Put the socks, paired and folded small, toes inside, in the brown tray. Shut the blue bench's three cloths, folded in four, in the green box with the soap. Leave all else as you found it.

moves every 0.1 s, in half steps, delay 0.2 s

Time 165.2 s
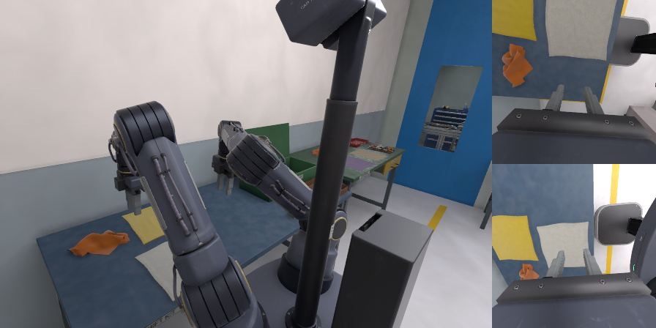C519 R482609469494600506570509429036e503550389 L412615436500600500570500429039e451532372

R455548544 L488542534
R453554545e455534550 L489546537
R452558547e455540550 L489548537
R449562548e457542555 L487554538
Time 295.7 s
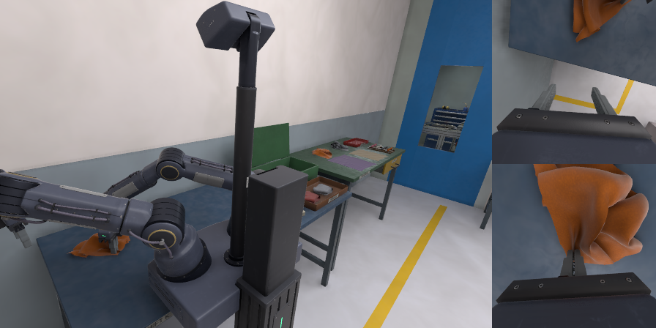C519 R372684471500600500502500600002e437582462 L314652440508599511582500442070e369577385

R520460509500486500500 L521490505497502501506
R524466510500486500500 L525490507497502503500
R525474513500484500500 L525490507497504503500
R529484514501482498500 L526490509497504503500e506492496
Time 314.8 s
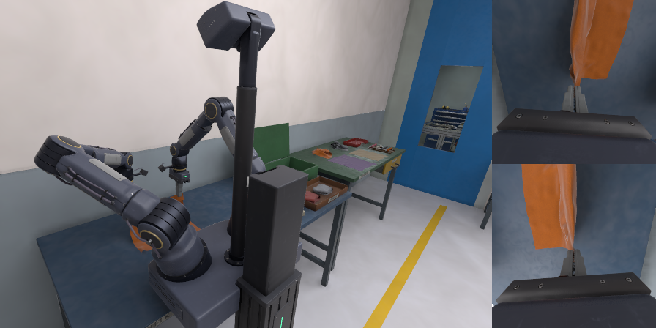C519 R421652538497600496429500571002e472539506 L379652496504600503571499429002e373565420

R460528541e462550525 L458530540
R463524538 L463524538
R470520530 L470520530
R477516524 L479514524
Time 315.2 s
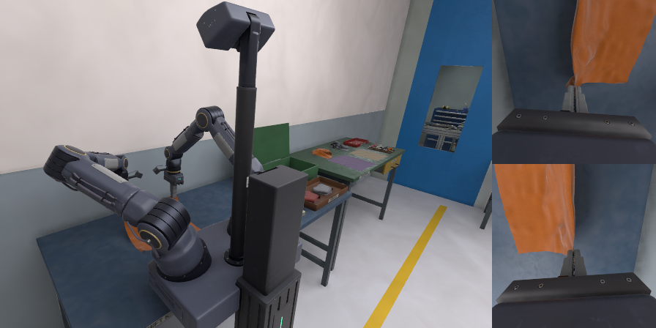C519 R412659547497600496429500571002e463549512 L370659505504600503571499429002e371573428

L490506511
R499502504
hold
hold
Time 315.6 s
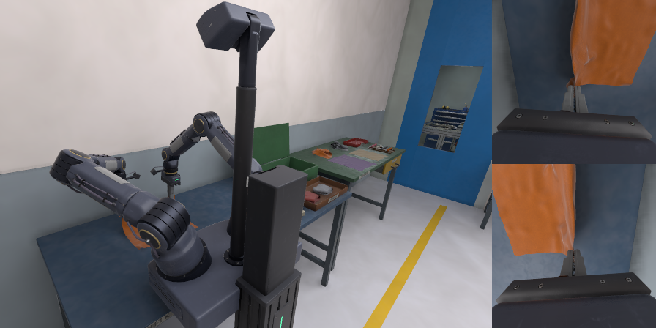C519 R408662552497600496429500571002e460556515 L366662510504600503571500429002e371578433

hold
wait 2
R512498491 L512498491
R521498482 L520500484
R531500473 L528500474
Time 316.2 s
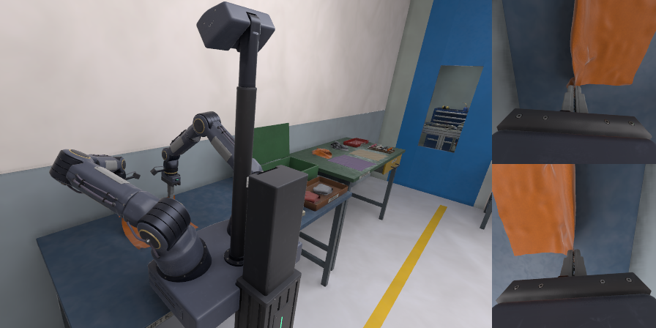C519 R408662552496600496429500571002e460556515 L366662509503600503571500429002e371578433

R534502470 L531502471e495494477
R535502468 L534502470
R535504468 L536504470
R539508467 L537508468500502500500
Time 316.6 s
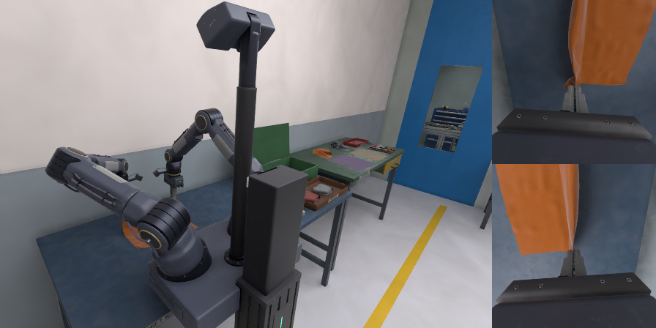C519 R413662547496600497429500571002e462551513 L371662505503600504571500429002e371575429

R539512467501500498500 L537514468
R537520466501502496500 L537520468497504501500
R539526467503502497500e491496482 L537524468495504502500
R536528470e491498484 L533528471
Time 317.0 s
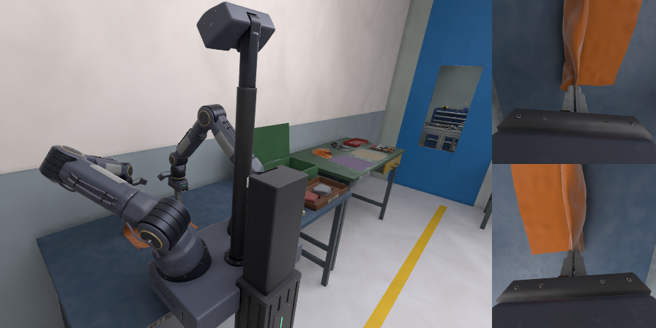C519 R420664540497600497429500571002e465547511 L378664499503600504570500429002e371573425

R533528471503502499500e489502488 L533528473497502501500
R530530475 L530530475499502502500
R527530478501502498500 L524530479
R524532479501502498500 L524532481499500502500
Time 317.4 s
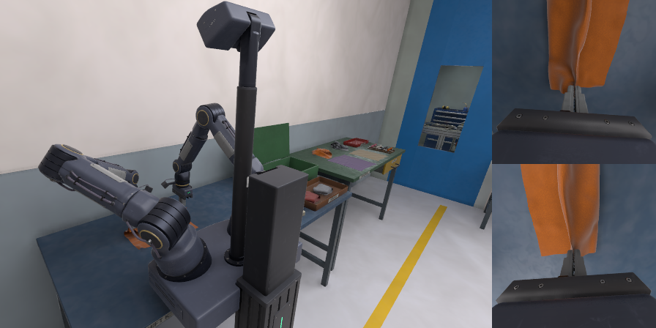C519 R427669534498600498430500572002e464546507 L384669493502600501569500427002e371572425

R522534480 L522532480497500501500e495516507
R521532482503500499500 L520530484e495518507
R520530484 L518530485e495516507
R515524488 L515524488e497512508
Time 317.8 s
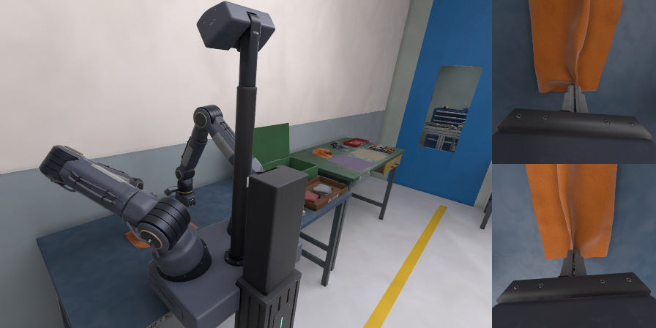C519 R432676530499600499431500573002e462548507 L389676489501600501568500427002e370574426

R512518491500502500500 L510518491499500502500e498508506
R506510496 L506510496
hold
hold
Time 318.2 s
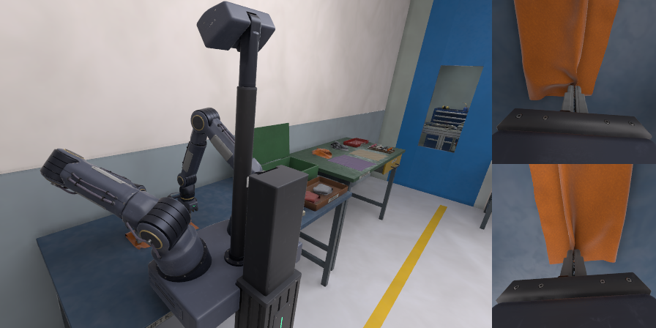C519 R435682527500600500432500573002e459551507 L392682486500600500568500427002e370576427

hold
hold
hold
L500500500
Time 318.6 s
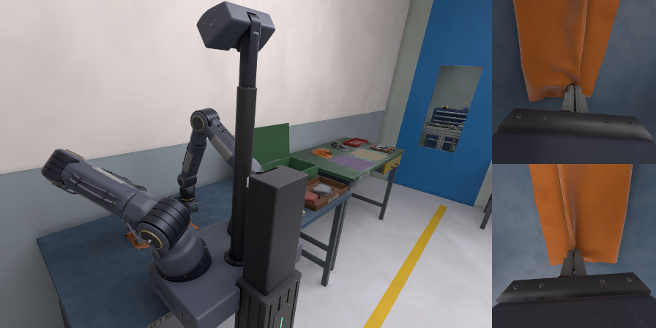C519 R435683527500600500432500573002e459551507 L392683486500600500568500427002e370576428

hold
hold
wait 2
R505502498 L505500498
R506504496 L505502498
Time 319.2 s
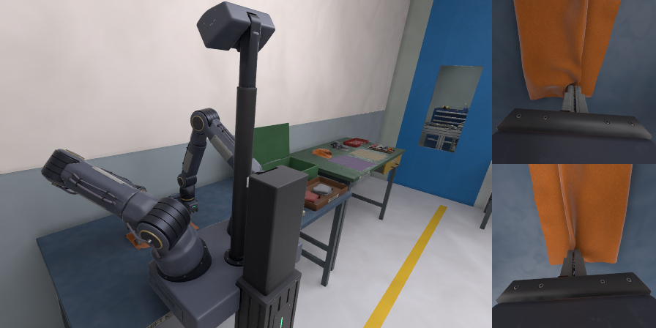C519 R435683527500600500432500573002e459551507 L392683486500600500568500427002e370576428

R506504496 L506504496
R506504496 L506504496
R506504496 L503504497
R503504497500500500513 L503506499500500500513
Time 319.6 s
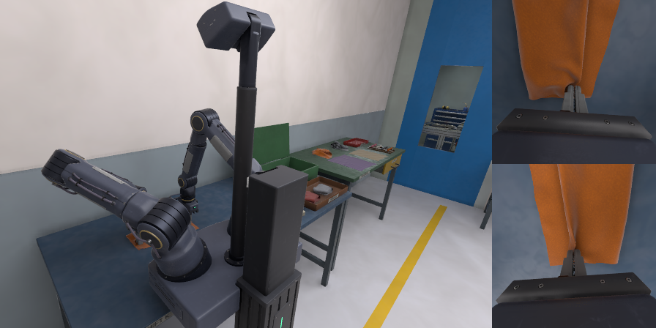C519 R436683526500600500432500573002e459552507 L392683485500600500568500427002e370577428

R506504496 L506504496
R509502493500500500520 L509502493500500500519
R510502491 L510502491
R509502493500500500517 L507502492500500500513
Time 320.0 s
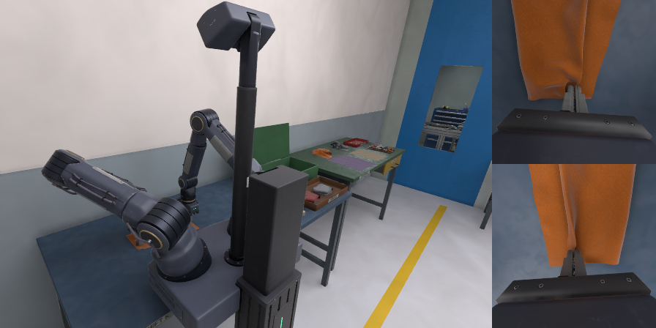C519 R437684525500600500432500573003e458552507 L393684485500600500568500427008e370577428

R506500494 L506502494
R506502494500500500507 L506502494500500500507
R508502494 L509502493
R508500494500500500507 L507502492500500500506
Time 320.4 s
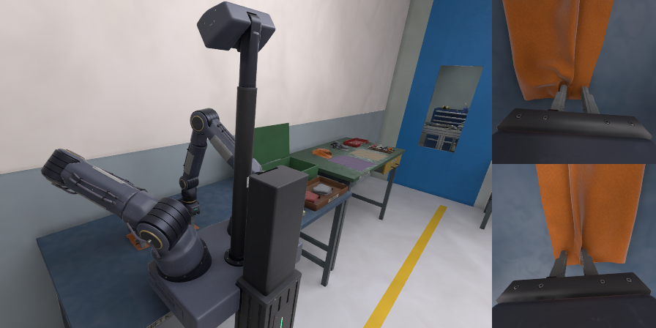C519 R438684524500600500432500573034e459552507 L394684484500600500568500427034e370576428

R509500493 L508502490
R507502492 L507502492498498499503
R507502492 L507502492
R508500494 L507502492
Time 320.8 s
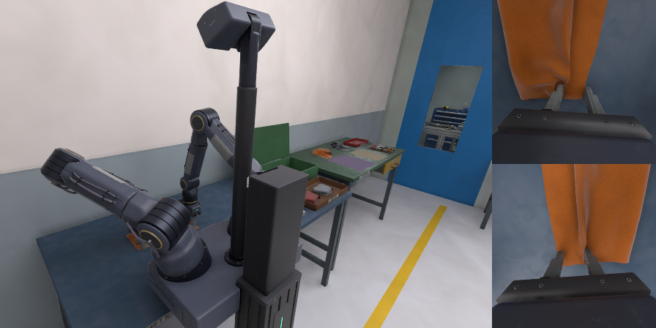C519 R439684523500600501432499573042e459551506 L396684482500600501568501427044e370576427

hold
R505498498498500499503 L504498495
R503484497 L504486495
R503470497 L506470496
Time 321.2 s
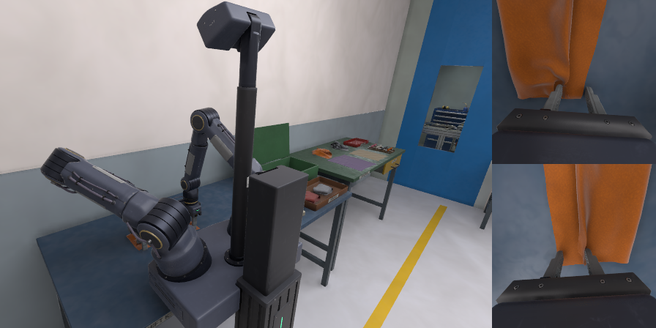C519 R440684522500600501432499573042e459551506 L396684482500600500568500427044e370575427

R503460497 L505460498
R505458498 L505458498e505478485
R505460498 L503458497e505478480
R503462497 L503462497e505480485
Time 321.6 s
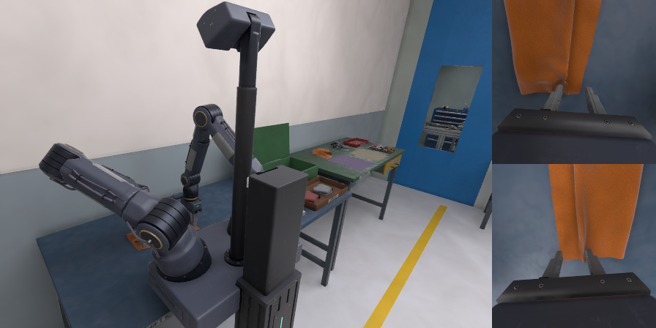C519 R440678521500600500432500573045e462547505 L397678481500600500568500427044e371571425

R503474497 L503476499e505488493
Le501496498
hold
hold
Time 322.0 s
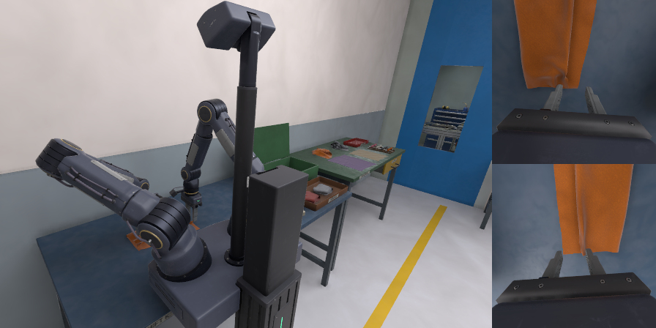C519 R441672521500600500432500573045e467541502 L397672481500600500568500427044e372567422

L503498499
hold
hold
L503498499
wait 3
R488504509500500500497 L492504512500500500497
R474510520500502500495 L480510527500500500495
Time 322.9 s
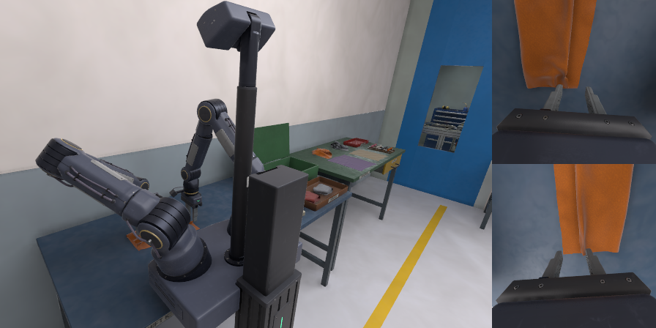C519 R441672521500600500432500573045e466541502 L397672481500600500568500427044e372567422

R462514531 L471514541
R458516534498504499500 L466514548
R453516537 L463516553498500499500e493540532
R453518539498504499495 L460518554498498499496e493542532
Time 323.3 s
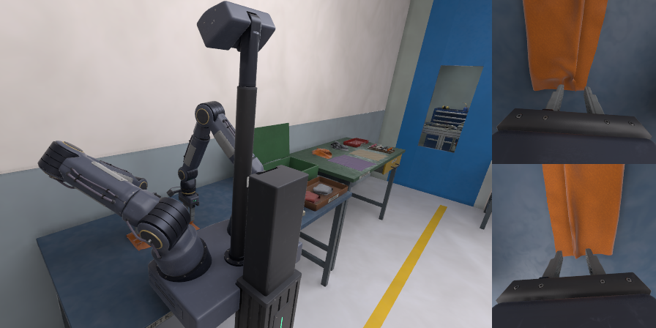C519 R437673524501600500433501574044e464545504 L394673484501600500569499427039e372570425

R451518538 L461518552e495542532
R456516534500504500500 L466514548
R465512528 L473512539500500500500
R473508522e483526507 L479508531
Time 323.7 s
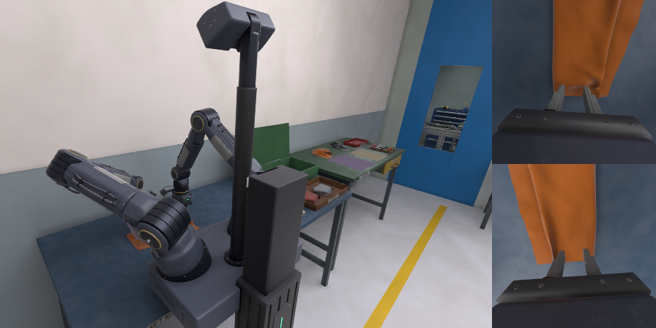C519 R426677533502600498435502576035e458552508 L385677496501600498569498428035e371578432

R485504512e489516502 L488504515
R495500502500500500497e494508500 L498500506500500500497
R503498499500500500497e497504501
hold
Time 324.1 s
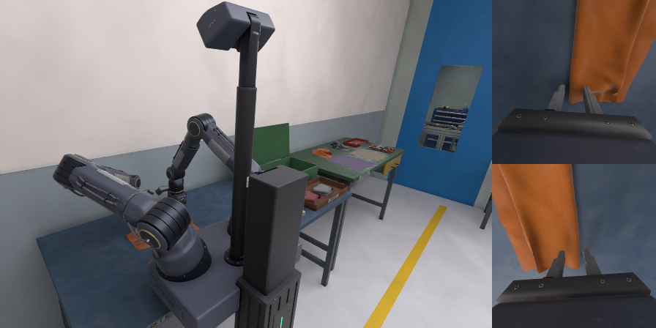C519 R420680538502600498435502576035e455557509 L381680503502600498569497428035e371583436

hold
R503500499500500500497
hold
hold
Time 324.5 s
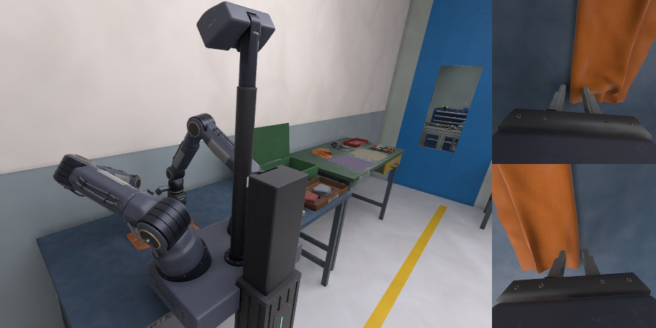C519 R420680538502600498435502576032e455557509 L381680503502600498569497428032e371583436

hold
R503504499 L501506498
R500512500 L501512498
R500516500 L501516498
R502516501 L502516501
R503512499 L503514499
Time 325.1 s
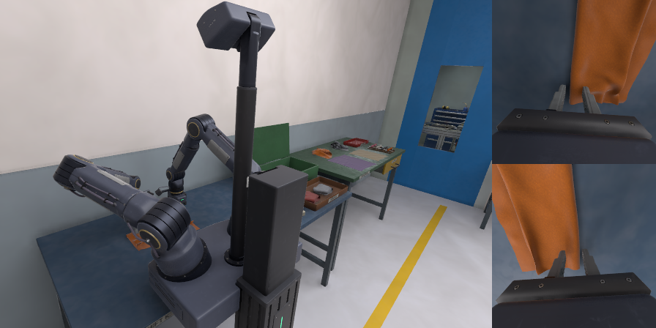C519 R420681538502600498435503576032e454558509 L380681503502600498569497428032e371583436

R503510499 L503510499
R501508498 L501508498
R503508499500500500497 L502506501500500500497
L503504499
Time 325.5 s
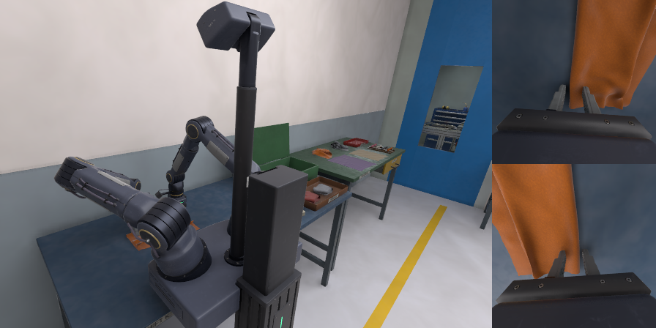C519 R420684538502600498435503576032e453560510 L381684503502600498569497428032e371585437

R503506497500500500493 L503504497500500500493
R506506496 L504504495
R506506496500502500495 L506506496500500500496
R506506494 L506506494
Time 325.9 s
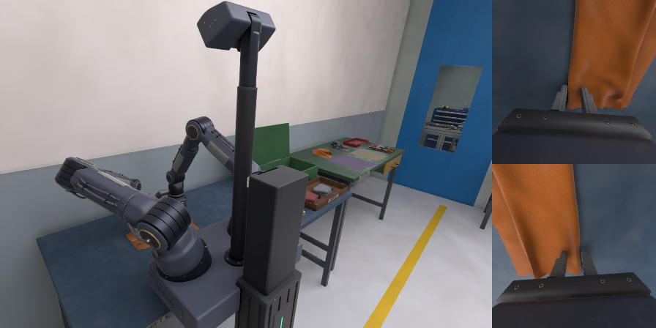C519 R420684537502600498435503576027e453561511 L381684503502600498569497428025e371585437

R506506496500500500496 L506506496500500500495
R506506494 L506504494
R506506494498500499496 L506506494498498499495
R508506494 L506506494
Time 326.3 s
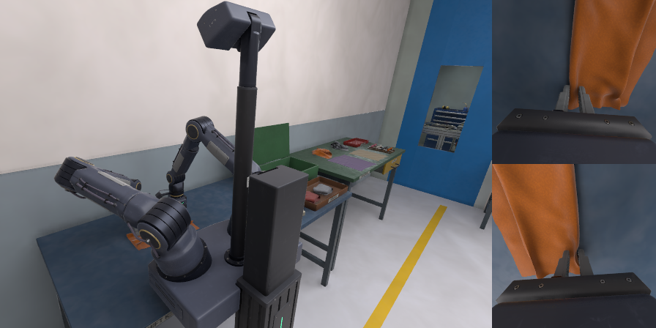C519 R421684537502600498436503577017e453560510 L381684502502600498569497428017e370585437

R508506494498500499497 L506506494498500499496
R509506493499500497500 L507506492499500497500
R508506494499500497497 L507506492497500497496
R508506494 L505506491
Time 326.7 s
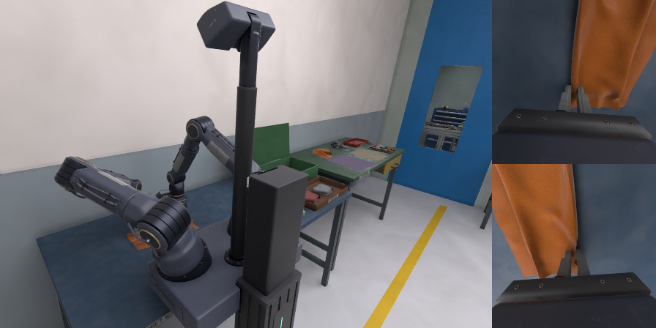C519 R421684536502600497436504577010e454560511 L382684502502600497570496428011e371585437

R508506494 L506506494498500499495
R508506494 L505506493500500500495
L504506495
hold
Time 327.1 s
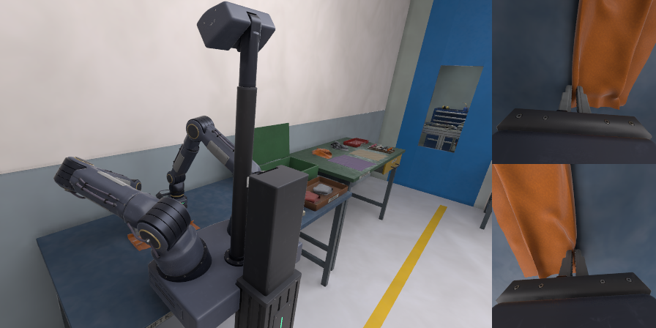C519 R421684536503600497436504577006e454560510 L383684501504600496569495428009e370585437

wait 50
R506496496 L503496497
R508486496 L504486495
R506474496498500499495 L504474495e500490494
R506466496 L506464496e500486489
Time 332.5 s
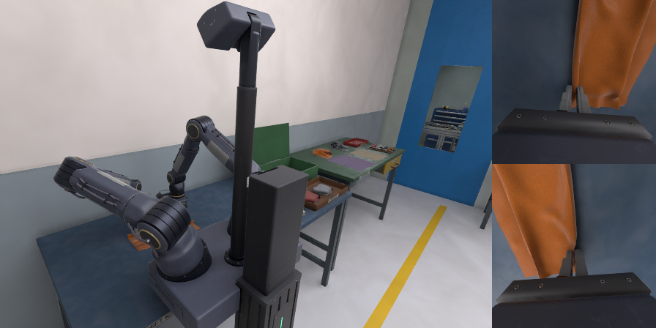C519 R422684535503600496436505577004e454560510 L383684501504600496569495428008e370585437

R506462496500500500500 L506462494
R508462494 L508462494
R510460491 L510460491
R513458488500498500500 L513458486
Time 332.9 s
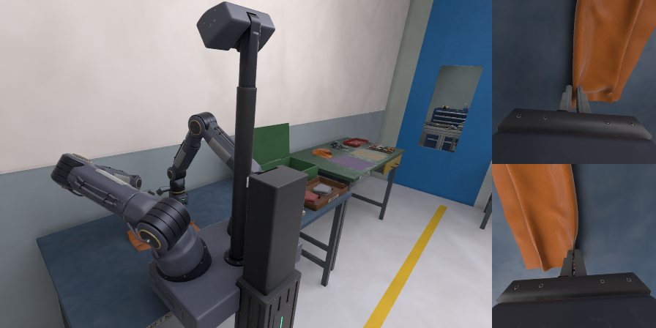C519 R423678534503600496436505577002e457555509 L384678500504600497569495428008e371581434

R519456483 L519456481499500502500
R522452478502498501500e526460473 L528452476
R528450474502496501500e532456469 L531448471501500503500
R531448471501496503500e538456471 L533448465
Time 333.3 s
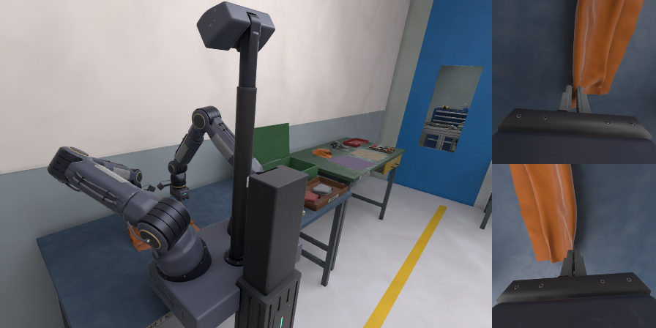C519 R425670532503600496435505576002e461548506 L386670497503600496570495428008e372574431

R534448470501496503500 L538448465502498501500
R534448470502496501500 L539448463502498501500
R535452468502494501500 L539452463e514462465
R534456470502496501500 L536456464501500503500e516466467
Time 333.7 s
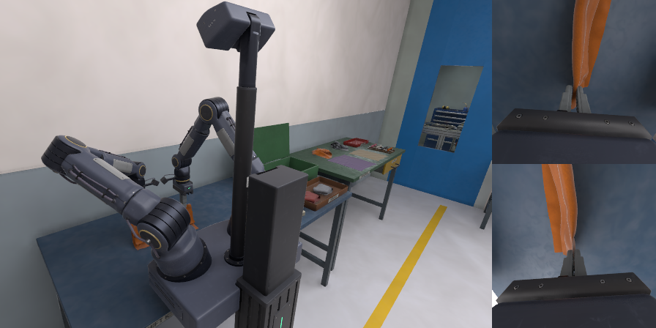C519 R430660527502600497434503575002e470538499 L391660492502600497570497428008e374564424

R531460471502496501500 L535458466
R529462472502496501500 L534462470
R525468477501496503500 L528468474502500501500
R521476482 L522476478
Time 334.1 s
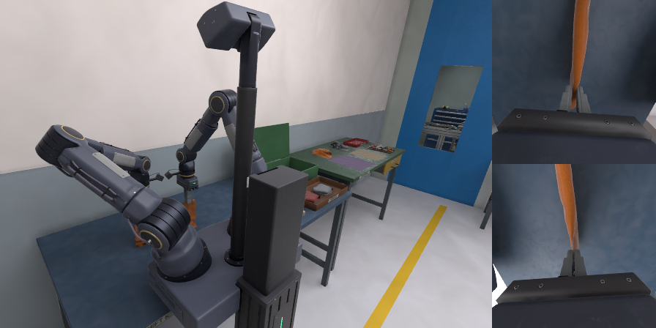C519 R437650520501600499431501572002e479531494 L400650483500600499570499429008e378556417

R512486489500498500500 L513486488
hold
L503500499
hold
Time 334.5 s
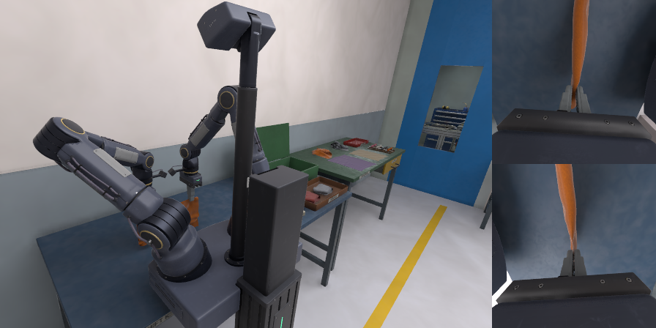C519 R441645516500600500430500571002e487527491 L404644479500600500570500429008e381551412

hold
hold
hold
hold
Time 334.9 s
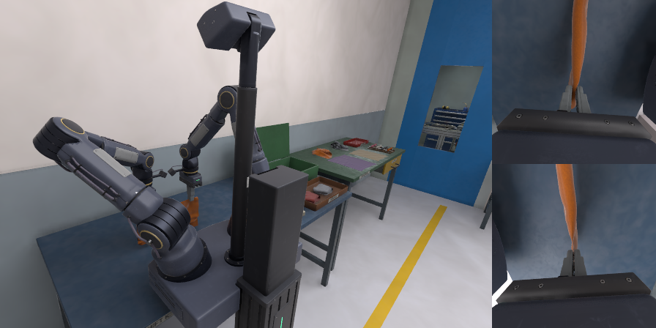C519 R441645516500600500429501571002e487527491 L404645479500600500570500429008e381551413

hold
hold
hold
hold
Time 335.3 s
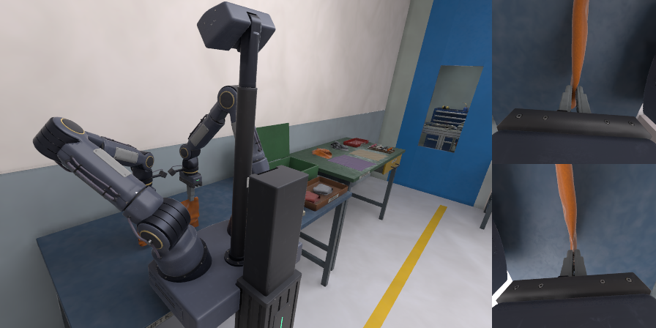C519 R441645516500600500429500571002e487527491 L404645479500600500570500429008e381551413

hold
hold
hold
hold
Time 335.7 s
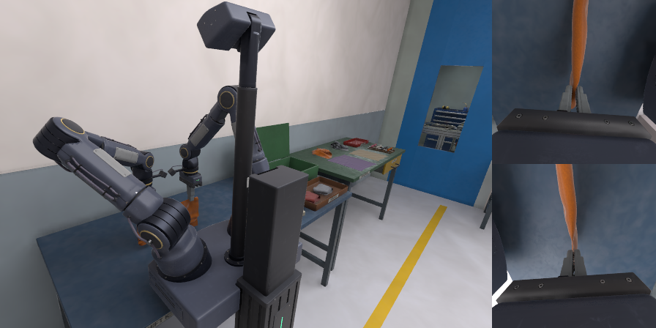C519 R441645516500600500429500571002e487527491 L404645479500600500570500429008e381551413

hold
hold
hold
hold
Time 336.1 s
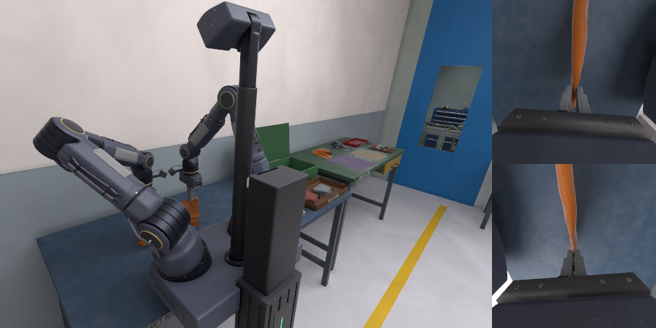C519 R441645516500600500429500571002e487527491 L404645479500600500570500429008e381551413

hold
hold
R503440499 L502440501
R503382499 L502382501e537454460
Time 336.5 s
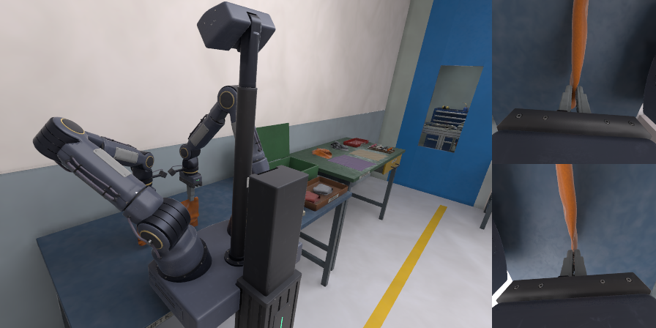C519 R441645516500600500429500571002e487527491 L404645479500600500570500429008e381551413

R505350498 L505350498e547448455
R504364499 L505362498e542460464
R502412501 L502412501
R500484500 L500484500
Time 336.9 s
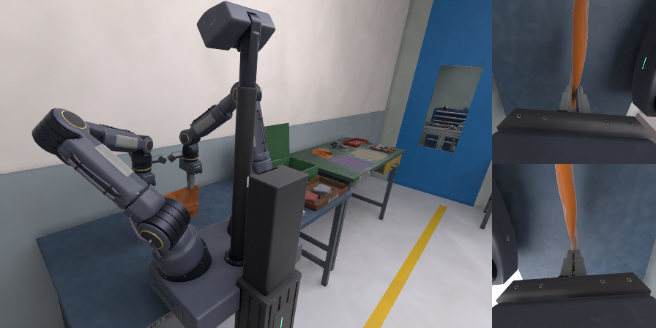C519 R442626516500600500429500571002e500522489 L404626479500600500570500429008e388543406

R498606499e431512497 L497606501
R500696500e370532508 L498696499500498500500
R502658501 L501658496
R504546499501500503500 L505546498
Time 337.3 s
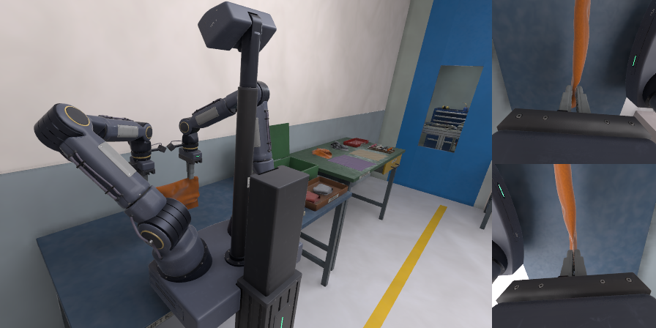C519 R441623516500600499429501571002e501522489 L404623479500600500571500429006e388543406

R505388498 L504388499e537458462
R506292496 L505292498e566430438
R507334498 L508334496
R504448501 L504448499
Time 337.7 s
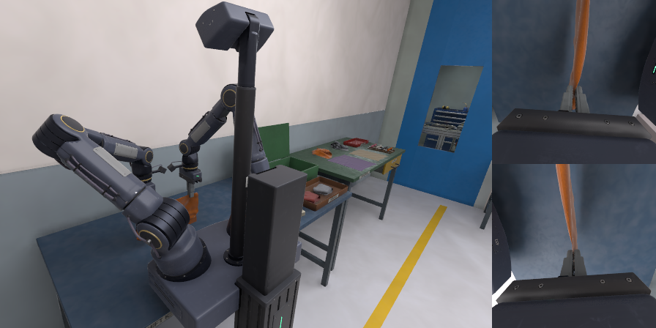C519 R441634516500600500429500571002e495524489 L403634479500600500571500430005e385546409

R495610502 L495610502
R496706501e363536509 L496706501e429572562
R504670501 L503668497500502500500e441566554
R506560500 L505558498502502501490e479526518
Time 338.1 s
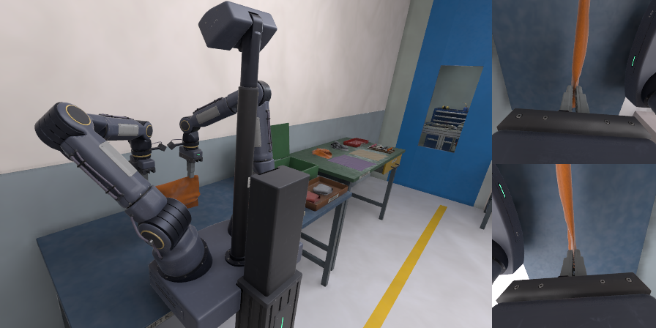C519 R441621516500600500429500571002e502522488 L404622479500600500571500430005e389542405

R508490496 L508490496
R505472498 L505472498
R500480500 L502480501
R500492500 L499492502
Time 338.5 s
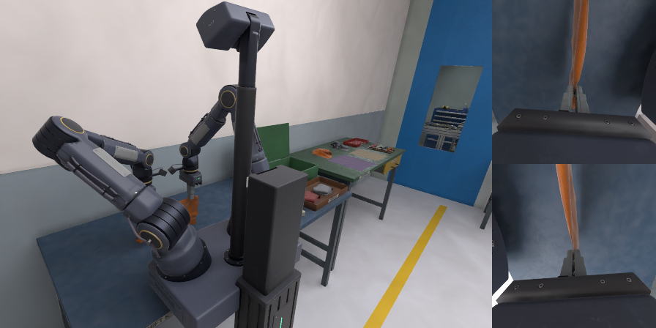C519 R442642516500600500429500571002e489526490 L404642479500600500571500429005e382550412

hold
hold
hold
hold
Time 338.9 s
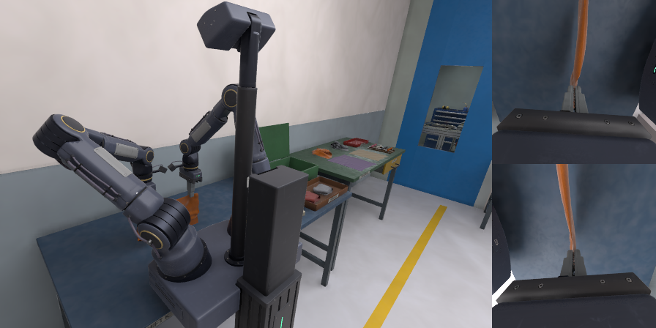C519 R441640516500600500429500571002e490525490 L404640479500600500570500429002e383549411

hold
hold
hold
L501500498
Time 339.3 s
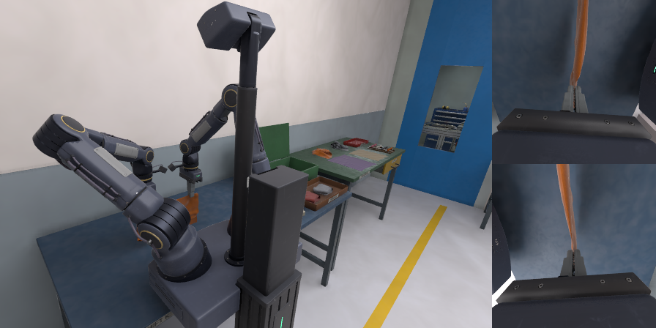C519 R441640516500600500429500571002e490525489 L404640479500600500570500429002e383549411

hold
hold
hold
hold
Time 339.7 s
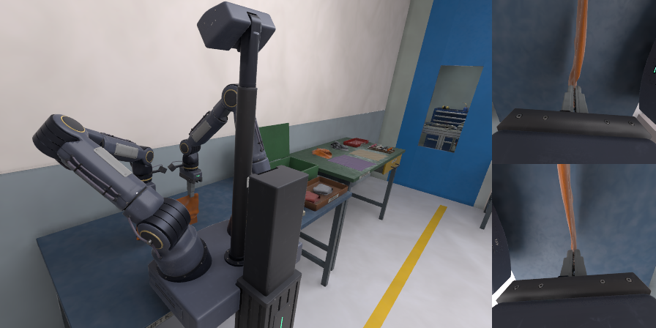C519 R441640516500600500429500571002e490525490 L404640479500600500571500429002e383549411

hold
hold
hold
hold
